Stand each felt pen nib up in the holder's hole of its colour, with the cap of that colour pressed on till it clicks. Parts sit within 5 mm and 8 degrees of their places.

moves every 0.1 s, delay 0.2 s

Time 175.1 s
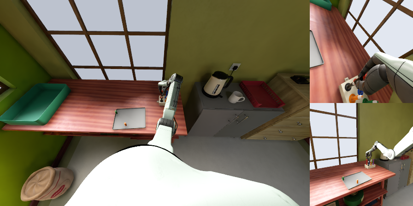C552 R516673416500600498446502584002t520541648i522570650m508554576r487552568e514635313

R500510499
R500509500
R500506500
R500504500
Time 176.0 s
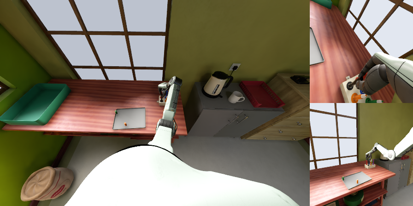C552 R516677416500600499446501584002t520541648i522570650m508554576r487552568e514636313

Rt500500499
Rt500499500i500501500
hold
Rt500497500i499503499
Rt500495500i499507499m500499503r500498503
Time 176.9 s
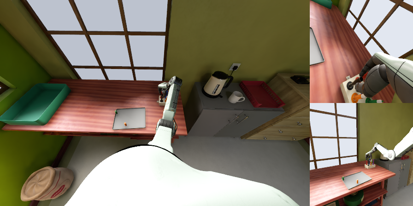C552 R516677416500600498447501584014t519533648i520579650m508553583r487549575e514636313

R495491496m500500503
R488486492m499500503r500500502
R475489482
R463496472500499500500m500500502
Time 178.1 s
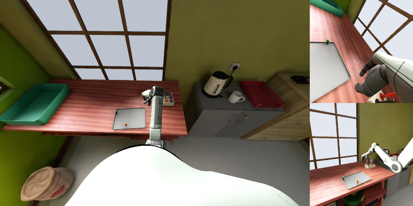C552 R476677386501600500443500583014t519533649i520579650m508553589r487548580e496655287

R459509469499498501500
R459510469
R460511469500499501500
R460512469500499500500
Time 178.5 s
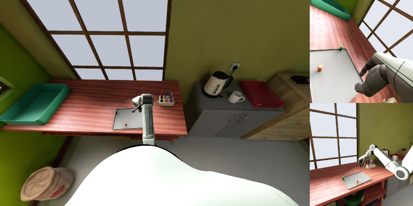C552 R460680374500600500442500581014t519533649i520579650m508553589r487548580e491660275

R460514469500498500500
R461515471
R469515476500499501500
R477513482500499501500
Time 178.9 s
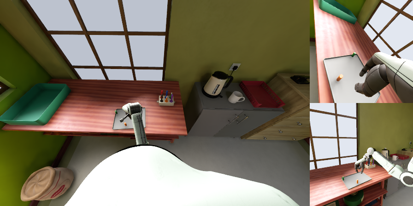C552 R442686360501600500440500580014t519533649i520579650m508553589r487548580e488663264

R486511489
R493508495
R498505498
R500503500
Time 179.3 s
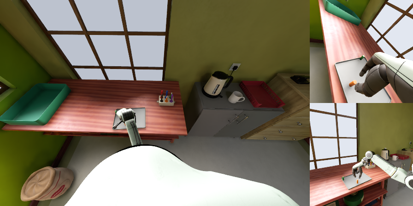C552 R435691355500600501440500580014t519533649i520579650m508553589r487548580e488663259

hold
R500500500
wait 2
R500507499
R500514499
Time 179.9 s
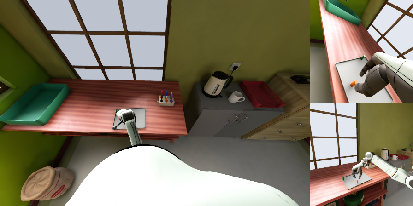C552 R434692355500600500440500580014t519533649i520579650m508553589r487548580e488663259

R500516500500499500500
R500515500t500502500i500499500
R500512500t500506500i500496500
R500507500
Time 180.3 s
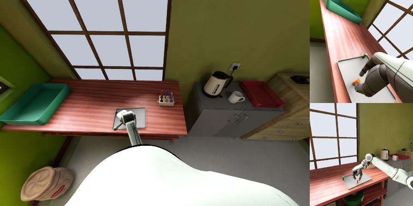C552 R435698355500600500439500579013t519534649i520579650m508553589r487548580e489664257

R500503500t500505500i500496500
Rt500505500i500496500
Rt500505500i500496500
Rt500505500i501495500
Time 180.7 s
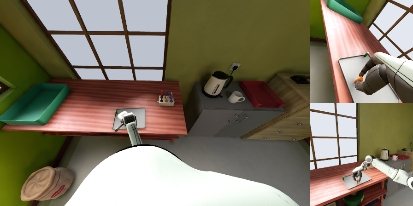C552 R434700355500600500439500579004t519540649i521574650m508553589r487548580e489664257

Rt500503499i500496499
Rt501510496i502490496m500500497r500501497
R501499500t502516494i503484494m500500496r500500496
R505490503t502518493i503484494
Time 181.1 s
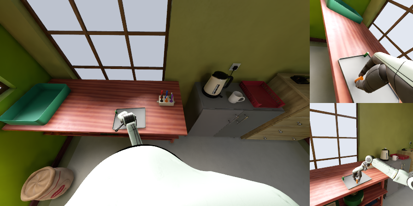C552 R434700355500600500439500579002t519542649i521573650m508553589r487548579e489664257

R511480507t502517494m500500496r500500497
R522474515499501501500m500500496r500500497
R533473522m500500496r500500497
R539475526499501500500t502516495m500500496r500501497
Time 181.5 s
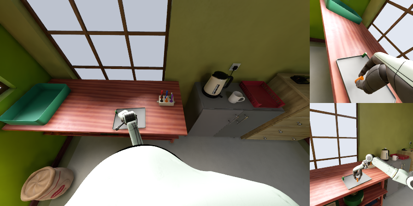C552 R438695357500600500439500579000t519543648i522572650m508553584r487549575e489663260

R540478527500502500500m500500496r500501497
R541480527
R541482527500501500500m500500497r500501497
R542483527
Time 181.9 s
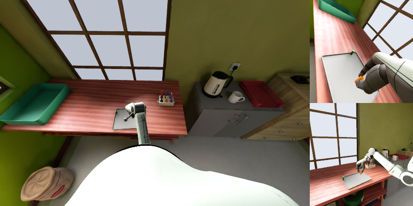C552 R455684368499600500441499581000t519543648i522572650m508553579r487549571e491661270

R542485528499501500500m500501498r500501498
R542486528r500502498
R542486528500502500500
R543487528
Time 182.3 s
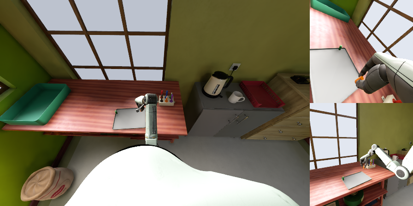C552 R474677380498600499442500581000t519543648i522572650m508554576r487551568e496657283

R543488528
R543488528500501500500
R543489528500502500500
R543490528
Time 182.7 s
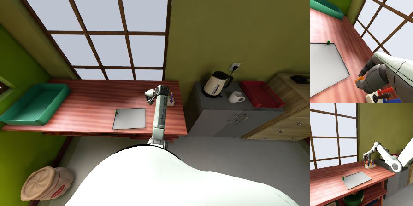C552 R493671393497600499443500582001t519543648i522572650m508554576r487552567e504650296

R543491528
R543493529500502500500
R542495528
R536499523
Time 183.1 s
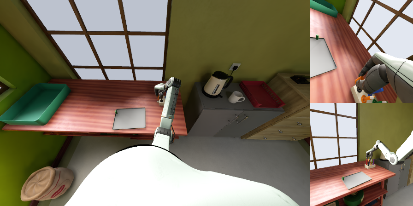C552 R515667407496600498445500584001t519543648i522572650m508554576r487552567e514639308

R527502518501501499500
R516504511
R508504505
R502504502t503516495
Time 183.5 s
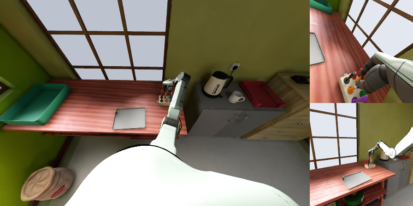C552 R528667415497600498446500584001t519543648i522572650m508554576r487552567e521631315

hold
R499501500
hold
hold
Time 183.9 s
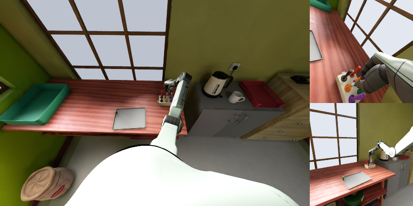C552 R529668415497600498446500584001t520543648i522572650m508554576r487552567e521631315

R500503499502500501500
R500506498503500501500
R501508498
R500510499501500500500
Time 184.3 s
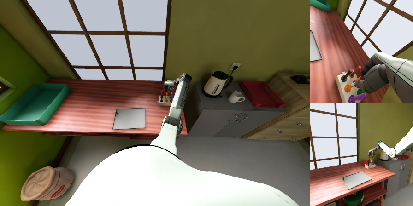C552 R528670415496600501446497584001t520543648i522572650m508554576r487552567e521632314

R500511500
R500512500
R500511500
R500511500
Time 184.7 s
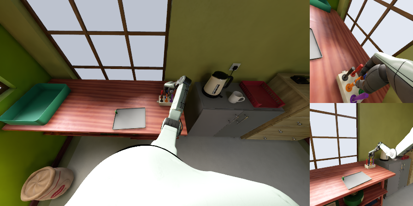C552 R529675415496600501446497584001t520543648i522572650m508554576r487552567e521634312

R500509500
R500506499
R500505499
hold
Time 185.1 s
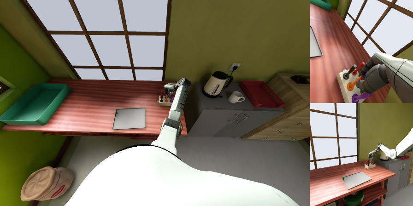C552 R529677415496600502446496584001t520543648i522572649m508554576r487552567e521634312

hold
R500502500t502508498i501492498
R499501500t500499500i500499500
R499501500i500501500
hold
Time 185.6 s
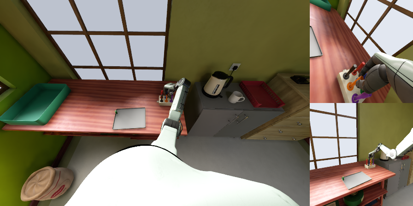C552 R528677415496600502446497584003t520542649i522573650m508554576r487552567e521634312

Rt500500499i500501500
Rt500499500i500501500
Rt500495500i499505500m500500501r500500501
Rt500492501i499507500m500501504r500498505
Ri499505500m500499508r500498506
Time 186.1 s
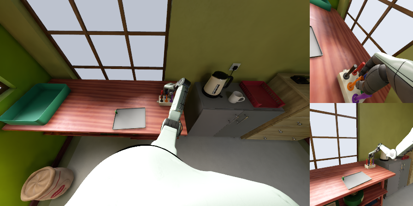C552 R528678415496600501446497584008t520538648i521577650m508554577r487552567e521634312

Rt500497500i499501500m500496507r500499506
Rm500499507r500499507
R500497500m500500506r500499506
R498488499i500499500r500498505
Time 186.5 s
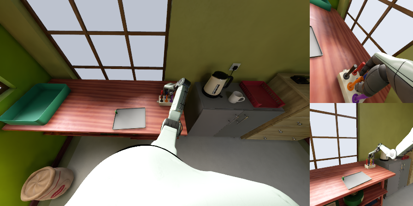C552 R528678415496600501446497584013t520534649i520580650m508551585r487550575e521634312

R492478498
R477472494500501500500
R462472491
R452481488499501499500
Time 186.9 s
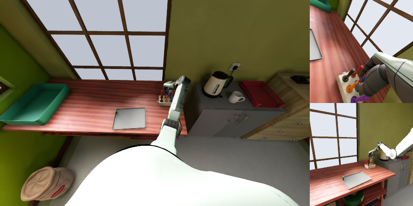C552 R521668413496600502447496585012t520534649i520579650m508552589r487548580e518635311

R447489488499501499500
R446497487499501500500
R447501487
R447504487500501500500
